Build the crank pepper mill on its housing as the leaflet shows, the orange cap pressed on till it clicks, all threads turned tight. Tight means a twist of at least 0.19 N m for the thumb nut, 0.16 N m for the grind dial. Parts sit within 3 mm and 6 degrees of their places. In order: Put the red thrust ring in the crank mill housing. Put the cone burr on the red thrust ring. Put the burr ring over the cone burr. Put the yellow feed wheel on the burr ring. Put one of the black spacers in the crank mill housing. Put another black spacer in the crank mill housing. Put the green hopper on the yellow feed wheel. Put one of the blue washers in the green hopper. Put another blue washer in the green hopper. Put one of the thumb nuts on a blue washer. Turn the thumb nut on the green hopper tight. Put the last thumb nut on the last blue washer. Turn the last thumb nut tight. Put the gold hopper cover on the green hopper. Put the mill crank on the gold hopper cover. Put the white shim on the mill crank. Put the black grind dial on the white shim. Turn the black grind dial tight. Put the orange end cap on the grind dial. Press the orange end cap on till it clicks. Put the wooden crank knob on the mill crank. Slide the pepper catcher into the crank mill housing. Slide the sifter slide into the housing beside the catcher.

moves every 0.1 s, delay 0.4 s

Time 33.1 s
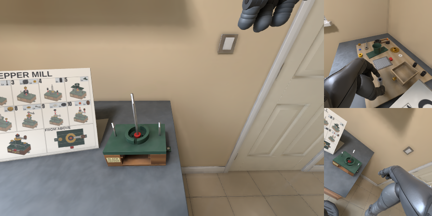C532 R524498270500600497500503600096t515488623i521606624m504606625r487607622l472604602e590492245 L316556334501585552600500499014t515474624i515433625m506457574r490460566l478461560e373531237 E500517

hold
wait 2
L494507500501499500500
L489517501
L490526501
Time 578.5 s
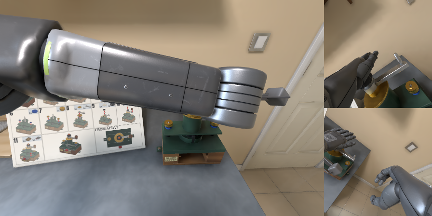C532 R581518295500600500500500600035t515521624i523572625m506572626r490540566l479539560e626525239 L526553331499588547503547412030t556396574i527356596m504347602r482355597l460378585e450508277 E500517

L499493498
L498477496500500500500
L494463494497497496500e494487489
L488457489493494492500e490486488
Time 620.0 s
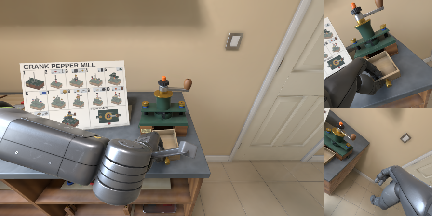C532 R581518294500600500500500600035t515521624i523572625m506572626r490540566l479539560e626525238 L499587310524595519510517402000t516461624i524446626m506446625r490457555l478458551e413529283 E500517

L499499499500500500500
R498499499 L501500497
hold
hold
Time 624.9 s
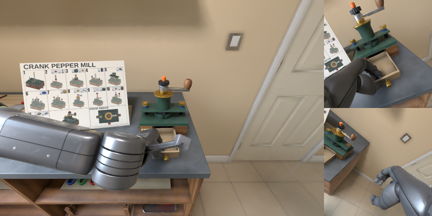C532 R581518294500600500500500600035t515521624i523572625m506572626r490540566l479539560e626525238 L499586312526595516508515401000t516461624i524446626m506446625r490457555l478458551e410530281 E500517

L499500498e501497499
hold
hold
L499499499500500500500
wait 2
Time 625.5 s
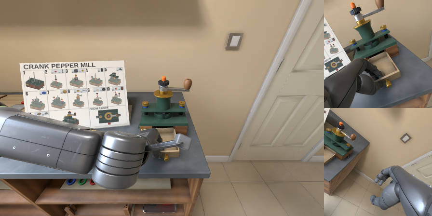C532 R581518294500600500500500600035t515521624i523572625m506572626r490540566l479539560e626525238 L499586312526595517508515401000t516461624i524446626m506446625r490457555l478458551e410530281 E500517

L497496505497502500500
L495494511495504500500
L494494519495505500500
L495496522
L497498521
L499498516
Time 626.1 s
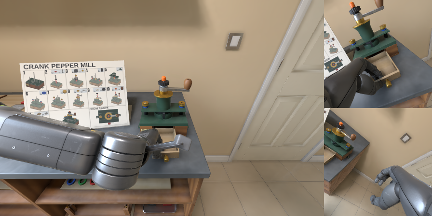C532 R581518294500600500500500600035t515521624i523572625m506572626r490540566l479539560e626525238 L498586313525596515507514401000t516461624i524446626m506446625r490457555l478458551e410529281 E500517

L500499509
hold
L499499499
hold
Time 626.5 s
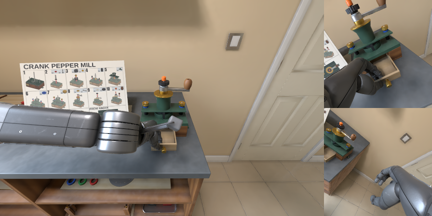C532 R581518295500600500500500600035t515521624i523572625m506572626r490540566l479539560e626525238 L497585321526596509502509400000t516461624i524446626m506446625r490457555l478458551e407531280 E500517

hold
Lt502482493i497511496m499510495
Lt500499500i500501500m500501500
Lt500501500i500499500m500499500
Lt500501500i500499500m500498500
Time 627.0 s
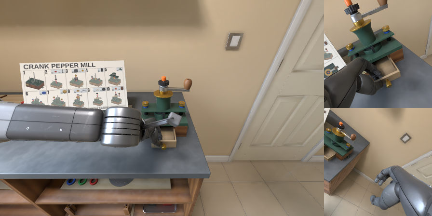C532 R581518294500600500500500600035t515521624i523572625m506572626r490540566l479539560e626525238 L497585323526596510502509400000t516461624i524446626m506446625r490457555l478458551e407532281 E500517

Lt500501499i500498499m500498499
Lt500502499i500497499m500498499
Lt500508500i500489500m500492500r500502504l500502503
Lt500509500i499491500m500492500l500501503
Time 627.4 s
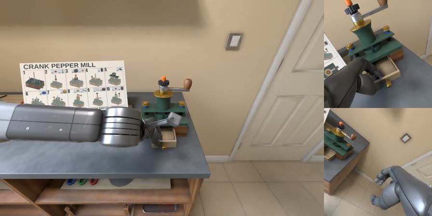C532 R581518294500600500500500600035t515521624i523572625m506572626r490540566l479539560e626525238 L497585323526596510502509400004t515463625i525444626m506444626r490457555l478458551e407532281 E500517

Lt500506500r500502507l501502506
Lm500497500r500500504l501500504
Lr500500504l500500503
Lr500500502l500500502
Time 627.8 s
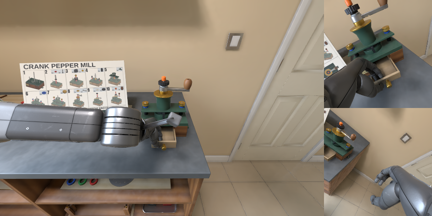C532 R581518294500600500500500600035t515521624i523572625m506572626r490540566l479539560e626525238 L497585323526596510502509400014t515468624i525438626m506439625r490458557l478459552e407532281 E500517

L499494498r500500502e501495498
L500484497500500501500r500500502e502488496
L504480489501500505500l500500501e511481497
L510484475503500511500r500501501e524475500
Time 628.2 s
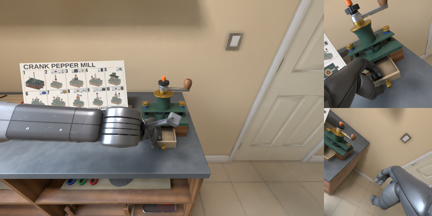C532 R581518294500600500500500600035t515521624i523572625m506572626r490540566l479539560e626525238 L497585323526596510502509400022t515472624i524434625m506435625r490459563l478460557e407532281 E500517

L514496464505499516500r500501501e539474504
L515502462506499518500l501501501e547473504
L512512473505499515500e543482505
L505522491
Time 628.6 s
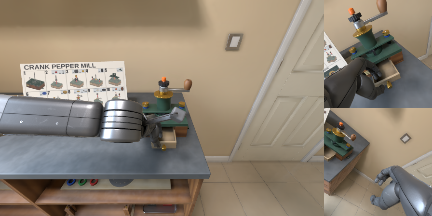C532 R581519295500600500500500600035t515521624i523572625m506572626r490540566l479539560e626525238 L498580321522597510502510401023t515472624i524434625m506435625r490459565l478460559e408528280 E500517

L500524512
L498514529
L499503533
L499502531m501493503
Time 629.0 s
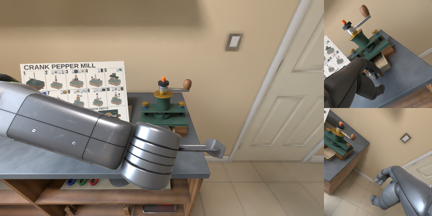C532 R581519295500600500500500600035t515521624i523572625m506572626r490540566l479539560e626525239 L502583309501598518500518402023t515472624i524434625m506435625r490460566l479461560e424518281 E500517

L499503522i501493502m501492503
Li501492502m501491503
L498503505499500500500i501491502m501490504
Li501491502m501490504
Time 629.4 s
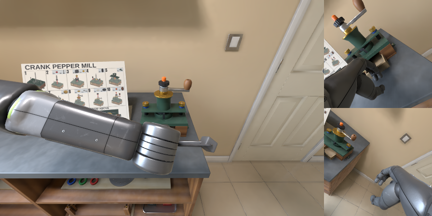C532 R581519295500600500500500600035t515521624i523572625m506572626r490540566l479539560e626525239 L503587320500598518500518402017t515472624i523440624m506440623r490460566l479461560e426524285 E500517

Li501492502m501491504
Lm501492503
L499502503
L500502505e501499500
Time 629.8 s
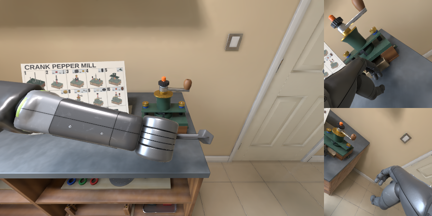C532 R581519295500600500500500600035t515521624i523572625m506572626r490540566l479539560e626525239 L502587323500598518500518402021t515472624i524436625m506436624r490460566l479461560e425524285 E500517

L500502507
L500502507i500497500
L500502506m501497501
L500502506i500498500
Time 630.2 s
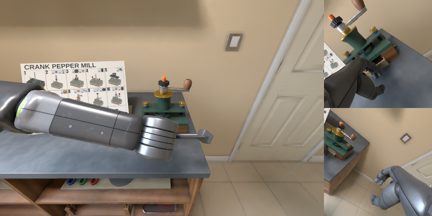C532 R581519295500600500500500600035t515521624i523572625m506572626r490540566l479539560e626525239 L502587323500598518500518402024t515472624i524433626m506433626r490460566l479461560e425524285 E500517

L500501498i500498500m501497501
Li500498500m501497501
Li499500500m501499501
L500499499i500503500m501500500
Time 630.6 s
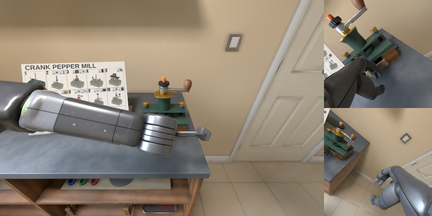C532 R581519295500600500500500600035t515521624i523572625m506572626r490540566l479539560e626526239 L502587326500598518501518402024t515472624i524433626m506433626r490460566l479461560e426525285 E500517

Lm501501500
hold
L501497495m500501499
L501491488m500501499
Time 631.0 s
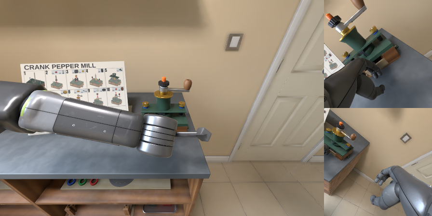C532 R581519295500600500500500600035t515521624i523572625m506572626r490540566l479539560e626525239 L502587325500598518501518402025t515472624i524432626m506432627r490460566l479461560e426524285 E500517

L500483484m500502499
L499475484
L498478488
L499487493
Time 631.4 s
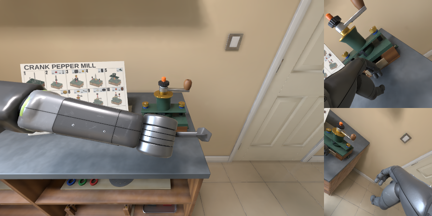C532 R581519295500600500500500600035t515521624i523572625m506572626r490540566l479539560e626525238 L502587324500599517500517401024t515472624i524434626m507433626r490460566l479461560e425524285 E500517

hold
hold
hold
hold
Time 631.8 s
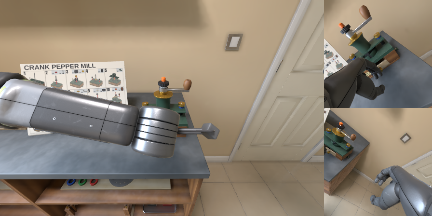C532 R581519295500600500500500600035t515521624i523572625m506572626r490540566l479539560e626525239 L502579319500599517500517401023t515472624i524434626m507434625r490460566l479461560e424520282 E500517

Lt499504501i499495501m499504498
Lt499516503i497481502m498516486
Lt499530501i494469500m499523466
Lt500533498i495468497m500518459
Lt501526497i494478496m501507468
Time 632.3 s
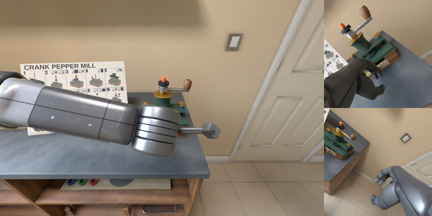C532 R581519295500600500500500600035t515521624i523572625m506572626r490540566l479539560e626525239 L502579319500599517500517401023t515472624i524434626m507434625r490460566l479461560e424520282 E500517

hold
Lm501500494
Lm500499496
Lm500499496
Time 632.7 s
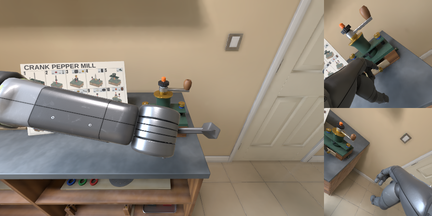C532 R581519295500600500500500600035t515521624i523572625m506572626r490540566l479539560e626525239 L502579319500599517500517401064t515506624i518398625m506458583r490460566l479461560e424520282 E500517

hold
hold
L499498499
hold
hold
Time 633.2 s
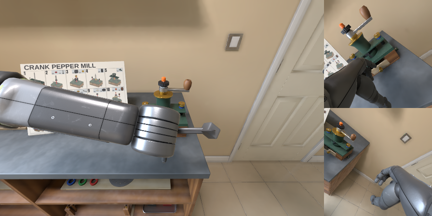C532 R581519295500600500500500600035t515521624i523572625m506572626r490540566l479539560e626525239 L502579319500599517500517401072t515512623i516394624m506457574r490460566l479461560e424520282 E500517

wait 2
L496490493t500492502i500508502
L492479486t500487502i500514502e492487489
L488467479t500485500i500516498e487481483
L486463476t499489497i499512494e485481481
L488466478t499491492i499510487e487484483
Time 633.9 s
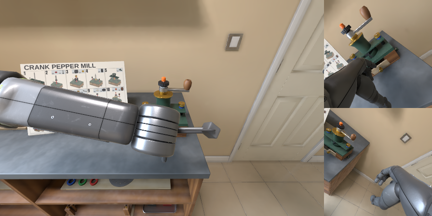C532 R581519295500600500500500600035t515521624i523572625m506572626r490540566l479539560e626525239 L502579319500599517500517401072t515512623i516394624m506457574r490460566l479461560e424520282 E500517

L490474483t500490485i501511485
L495485491t501490485i502510488
Lt502489489i502510494
L499499499t501488495i501509499
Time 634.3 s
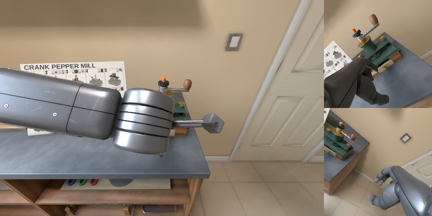C532 R581519295500600500500500600035t515521624i523572625m506572626r490540566l479539560e626525239 L498567311500598518500518402045t515495623i515414621m506457574r490460566l479461560e418512275 E500517

Lt501490498i500505500
Lt500497499i500504500
Lt500501500
Lt500501500 B501504500
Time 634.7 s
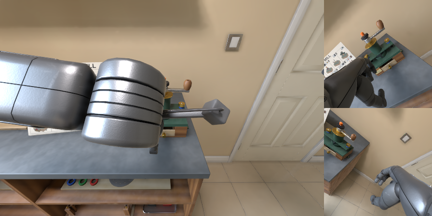C532 R581519295500600500500500600035t515521624i523572625m506572626r490540566l479539560e626526239 L497562308500599517500517401028t516484608i517426608m506457574r490460566l479461560e417511273 E500517

Lt500498500 B503512500
Li501504499r500500499l500500499 B506521500
Li500500501r499500500l501500500 B508529500
Lt500498499i500502499r500500499l500500499 B510537500
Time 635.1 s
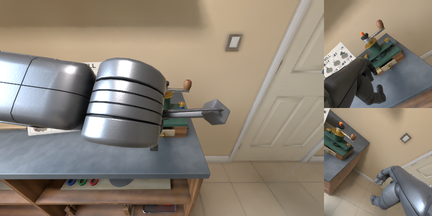C532 R581519295500600500500500600035t515521624i523572625m506572626r490540566l479539560e626525239 L496562308500599517500517401017t517477606i517432608m506457574r490460566l479461560e417511273 E500517

Lt500499500i499498500r500500501l500500501 B512544499
B513549499
B515555499
B516561500
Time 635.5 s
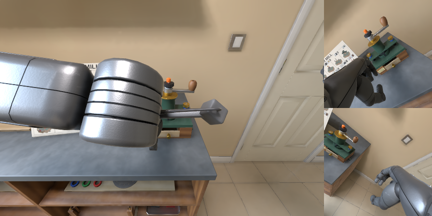C532 R580519295500600500500500600035t515521624i523572625m506572626r490540566l479539560e625525239 L496562308500599517500517401014t517475606i518434607m506457574r490460566l479461559e415511273 E500517

B518565499
B518569499
B519571499
B519573500
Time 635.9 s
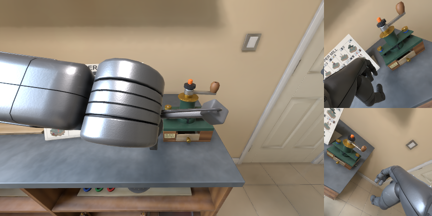C532 R580519295500600500500500600035t515521624i523572625m506572626r490540566l479539560e625525239 L496562308500599517500517401014t517473606i517433607m506457574r490460567l479461560e416511273 E500517

B520574499
B520572499
B519570499
B519568500
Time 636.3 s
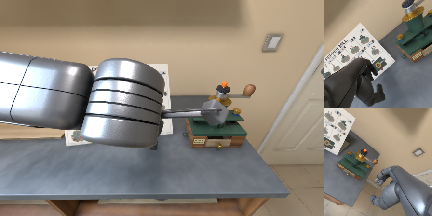C532 R581519295500600500500500600035t515521624i523572625m506572626r490540566l479539560e626525239 L496562308500599517500517401014t517473606i517432607m506457574r490460567l479461560e417511273 E500517

B518565499
B517561499
B515556499
B513550500
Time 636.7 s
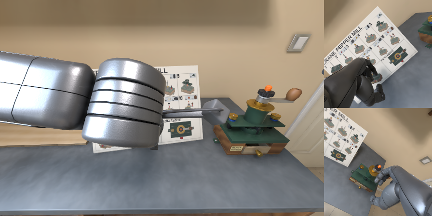C532 R581519295500600500500500600035t515521624i523572625m506572626r490540566l479539560e623526239 L497562308500599517500517401014t517473606i517432607m506457574r490460567l479461560e414511274 E500517

B511544500
B509536500
B508528499
B506521499
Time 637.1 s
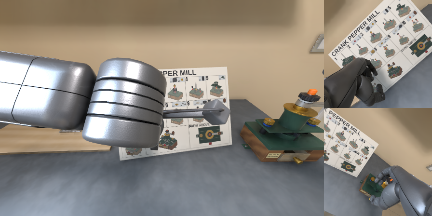C532 R581519295500600500500500600035t515521624i523572625m506572626r490540566l479539560e627525238 L497562308500599517500517401014t517473606i517432607m506457574r490460567l479461560e418511273 E500517

B503513500
hold
hold
hold
